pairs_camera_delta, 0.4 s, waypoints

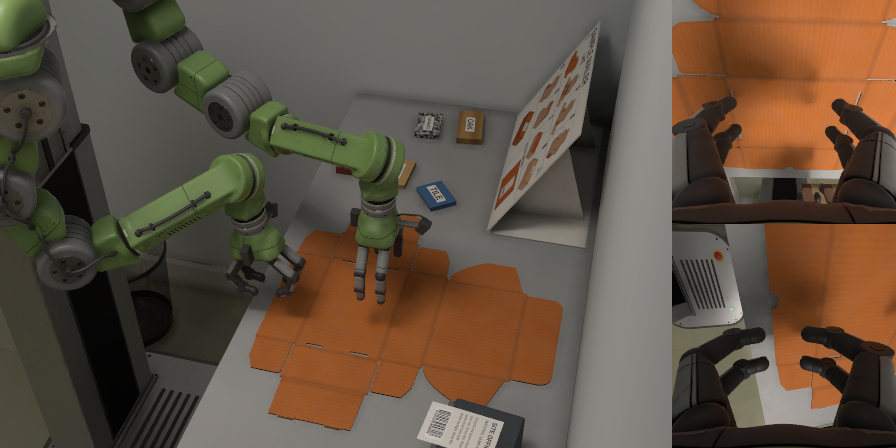R -117 118 1724, 19 77 60, 94 4 -35, 35, tips 18 -26 131, 18 25 131, -18 25 131, -18 -25 131. L 78 85 1704, 4 76 65, -29 63 -72, 106, tips 18 61 146, 18 -61 146, -18 -61 146, -18 61 146. Base. Camera 1253, -4 -76 -65

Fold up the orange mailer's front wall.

R: position x=+6 y=+26 z=+24 thumb thumb_x=+0 thumb_y=+1 thumb_z=-1 index index_x=+0 index_y=+0 index_z=+0 middle middle_x=+0 middle_y=-1 middle_z=+0 ring ring_x=+0 ring_y=+1 ring_z=+0 | L: position x=+2 y=+48 z=+45 rotation rx=+0.0 ry=+0.0 rz=-0.1 grip=-1 thumb thumb_x=+0 thumb_y=-1 thumb_z=+0 index index_x=+0 index_y=+0 index_z=+1 middle middle_x=+0 middle_y=+0 middle_z=+1 ring ring_x=+0 ring_y=+0 ring_z=+1 | base forward=+0 left=+0 turn_left=+0.0
